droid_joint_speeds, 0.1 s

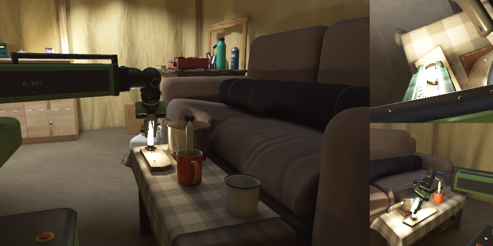R joints -22 20 25 -76 -64, 569 322 90, 7 47 -88, 99 -13 0, 21. Torso joints 215. Camera 369 -776 359, 29 94 -20, 95 -30 0

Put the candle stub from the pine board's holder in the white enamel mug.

[0.00, -0.002, 0.01, 0.00, 0.00, 1.00, 0.004]
